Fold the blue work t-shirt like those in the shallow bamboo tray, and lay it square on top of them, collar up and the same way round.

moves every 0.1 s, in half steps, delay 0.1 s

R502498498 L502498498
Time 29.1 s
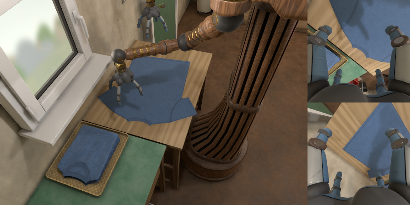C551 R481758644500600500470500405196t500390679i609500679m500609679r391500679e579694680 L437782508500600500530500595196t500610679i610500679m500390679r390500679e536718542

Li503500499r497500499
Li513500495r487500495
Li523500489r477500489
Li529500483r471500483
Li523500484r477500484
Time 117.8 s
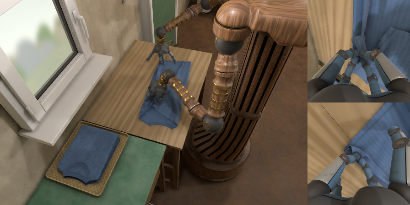C551 R497830632500600500479500402000t500492679i615500677m499512679r376500674e587728674 L476823527455588515574528561005t500511679i512499679m499487679r487500679e565770430

R508504497 L512510496505496503500
R506502497 L510508497505496503500
R504500497
hold
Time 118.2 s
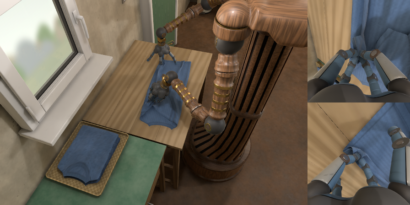C551 R497832632500600500479500402000t500492679i615500677m499512679r376500674e587729673 L478826527452587515571528565005t500511679i512499679m499487679r487500679e566768427

hold
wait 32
R502498498 L502500498500498502500
R504498497 L504500497503498506500
R506498497 L507500495503498508500
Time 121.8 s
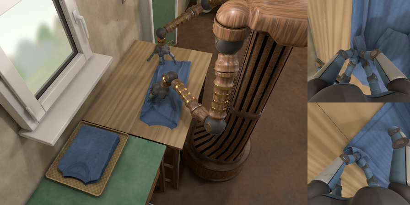C551 R498832632500600500479500402000t500492679i615500677m499512679r376500674e587729673 L478826527452586515571528565005t500511679i512499679m499487679r487500679e567768427

R506498497 L511500494506498511500
R508498497 L516500496506498515500
R510500499 L517502493507498517500
R510500499 L519502495509498517500t500469477
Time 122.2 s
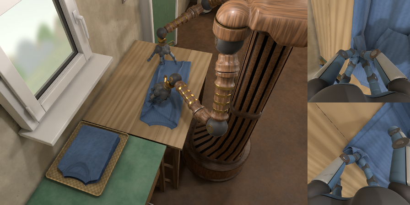C551 R499832631500600500479500402000t500492679i615500677m499512679r376500674e588729674 L480826526445582517567531567005t500511679i512499679m499487679r487500679e569766422

R510498499 L519502493509498519500e512484470
R510498499 L519502495509498521500
R510500499 L519504495509500519500
R512500498 L518504495509498519500
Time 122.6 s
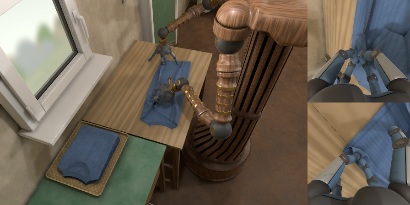C551 R501832631500600500479500402000t500492679i615500677m499512679r376500674e590729674 L484826525434572521562536570004t500511679i512499679m499487679r487500679e572763416

R510498499 L518502495507498517500
R508498499 L516500496506498515500
R508500499 L514502496506500513500
R506500497 L510502497505500509500
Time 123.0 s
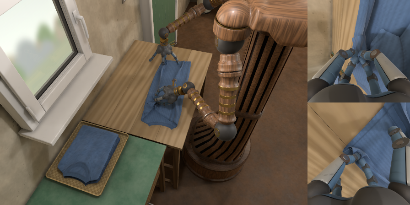C551 R502832631500600500479500402000t500492679i615500677m499512679r376500674e591729674 L487826525425562524556540573004t500511679i512499679m499487679r487500679e577762413

R504498497 L506500497503500506500
hold
L502500498
hold
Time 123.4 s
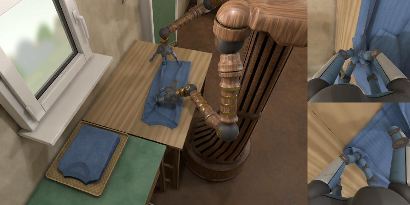C551 R503832631500600500479500402000t500492679i615500677m499512679r376500674e592729674 L488827524422558525554541573004t500511679i512500679m499487679r487500679e579761412

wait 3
Rt500529478i504500498m501460468r491500494 Lt500472480i460500468m501539469r539500469
Rt500515489i515500492m501476484r492500495 L502498498t500484490i476500484m501524484r524500484
Rt500500498i523500487m501495497r485500489 Lt500497498i494501497m501506497r506500497
Rt500495500i521500487m501501500r481500485 Lt500501500i500501500m501500500r500500499
Rt500496499i516500489 Lt500501500i500501499r501500499
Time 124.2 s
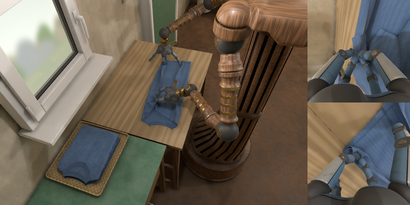C551 R503832631500600500479500402001t500491679i628500670m500511679r369500670e592729674 L488826524422558525554541573006t500512679i513500680m499487679r486500680e579761412

Ri510500492r488500490
Rt500495500m500505500r495500496 Lt500502499i502500498m501498499r498500499
R500498500t500497500r497500497 L502498500t500503499m501497499
Rm500503500r499500499 Lm501497499
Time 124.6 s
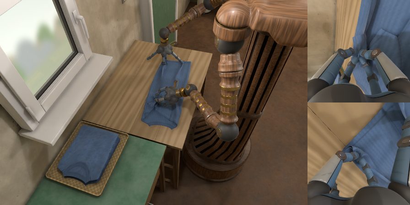C551 R503832631500600500479500402008t500486678i645500659m500513679r355500658e592729674 L488826524422558525554541573009t500515679i515500679m500486679r486500679e579761412

hold
Rt500497500m500503500 L502496498t500503500i503500500m500497500r496500500
R500498500t500499500m500501500 Lt500501500i502500500m500499500r498500500
R500496502t500494500m500505500 L502496498t500505500i505500500m500495500r494500500e494500499
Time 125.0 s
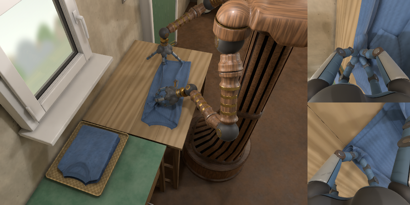C551 R503832631500600500479500402014t500484678i645500658m500517679r354500657e592729674 L488826524422558525554541573015t500518679i517500678m500483678r484500678e579761412

Rt500498500m500502500 L502496498t500501501i502500501m500498501r498500501e494500499
R500498500t500494500m500506500 L502496498t500506500i506500501m500493501r493500501e496500499
R498498500t500497500m500503500 L502494500t500502500i502500501m500498501r498500501
Rt500494500m500506500 L502494500t500506500i506500500m500494500r494500500
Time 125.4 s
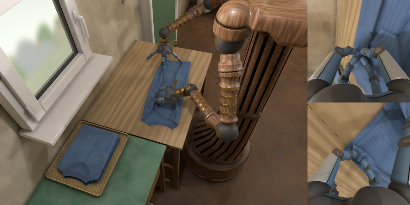C551 R503832632500600500479500402022t500479678i645500658m500520679r354500657e592729675 L488825524422558525554541573023t500521679i521500679m500479679r479500679e578761411

R500496502t500497500m500503500 Lt500503500i503500500m500497500r497500500
Rt500494500m500506500 L502496498t500505500i506500500m500494500r494500500
R500498500m500504500 Li504500500m500496500r496500500
R500498500t500494500m500507500 L504496497t500505500i505500500m500495500r495500500
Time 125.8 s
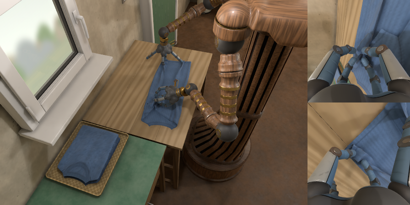C551 R502831632500600500479500402032t500474678i645500658m500525678r354500657e592729675 L488825524422558525554541573033t500527679i526500679m500474679r474500679e578761411

Rt500494501m500508501 Lt500507500i507500500m500493500r493500500
R500498500
Rm500504500 L502498500
Li502500500
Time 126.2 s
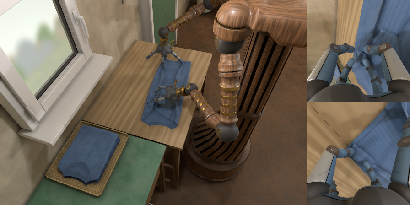C551 R502831633500600500479500402047t500467679i645500658m500534679r354500657e592729675 L488824524422558525554541573047t500534679i533500679m500467679r467500679e578761411

Rt500499500
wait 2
R502496500t500495500m500505500 L502498498t500505500i505500500m500495500r495500500
R500494500 L504496497498502498500
R500490500 L506492497495504495500
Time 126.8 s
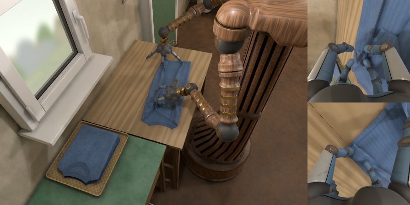C551 R502831633500600500479500402054t500463679i645500658m500537678r354500657e592728675 L489824524422558525554541573054t500537679i536500679m500464679r464500679e578761411

R502486500t500498500 L510490497491504491500
R502482500 L510486497488506490500i501500500r499500500
R500480500 L510484499488508488500
R500478500 L508480499486510486500e471498498
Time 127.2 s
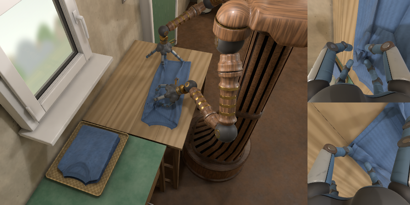C551 R502828633500600500479500402060t500460679i645500658m500540679r354500657e592727676 L490822524427564524560542568060t500540679i539500679m500461679r461500679e576760410

R502476502 L506478499483510484500
R502476502 L504478499483510484500
R500478500 L502476500486510486500
R500480500 L500476502488508488500
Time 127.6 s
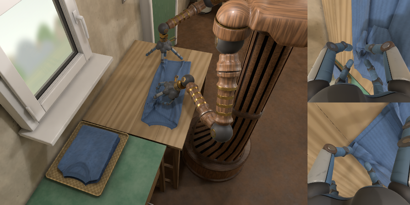C551 R502823634500600500479500402060t500460679i645500658m500540679r354500657e592725677 L492818524437575521570542558060t500540679i539500679m500461679r460500679e571760410

R502482500 L498478502488508488500
R502484500 L496482501491506491500e481510519
L498488500493504495500e484508515
R500494498 L500492500497502496500e492506511
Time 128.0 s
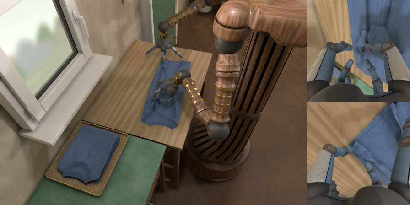C551 R502820634500600500479500402060t500460679i645500658m500540679r354500657e592724678 L491814524444581518576541550060t500540679i540500679m500461679r460500679e567762414

Le497502507
hold
hold
L500500498
R504498499 L490498501500498498500
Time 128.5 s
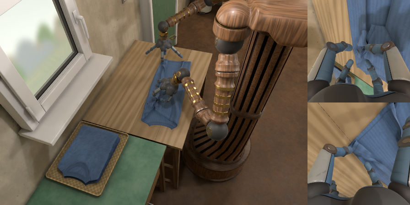C551 R502820634500600500479500402060t500460679i645500658m500540679r354500657e592724678 L491813524446582518577540550060t500540679i540500679m500461679r460500679e566762414

L480498503497498496500
R504498499500504500500 L465496507497498490500
R506498497500506500500 L450494516496498486500e487528561
R510500497500508500500 L438496517496498484500e482534584
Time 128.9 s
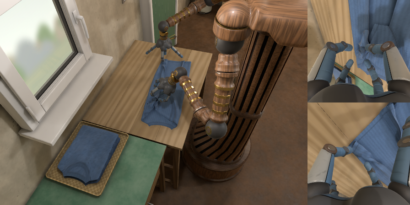C551 R502820634500600500478500402060t500460679i645500658m500540679r354500657e593724678 L487813525448584516578538550060t500540679i540500679m500461679r460500679e566765420

R512500498500510500500 L434500518495498482500e487538601
R512498498500510500500 L438504515495496481500e488536611
R512498498500510500500 L444504515495496481500e489528617
R512500496500510500500 L453506513495498482500e499522617
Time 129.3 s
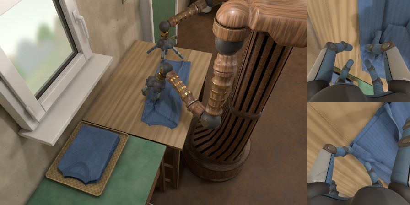C551 R504820634500600500471500404060t500460679i645500658m500540679r354500657e595725678 L473813529461591512582529550060t500540679i540500679m500461679r460500679e563773440

R510500497500510500500 L467512509496498484500e509518614
R510498497500508500500 L470512504494496489500
R512498496500508500500 L474514504494496489500
R514498498500510500500 L480520503496498486500
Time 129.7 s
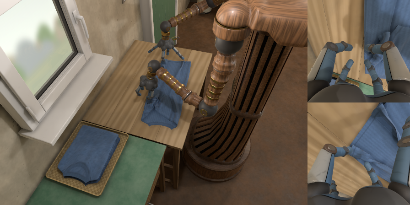C551 R506820634500600500465500406060t500460679i645500658m500540679r354500657e598727677 L464816532473596508584519551060t500540679i540500679m500461679r460500679e564777465

R514498498500512500500 L482524503494498485500
R514498496500514500500 L482524503494496485500
R518500495500516500500 L484528502493496483500
R519500495500520500500 L488534498493496483500
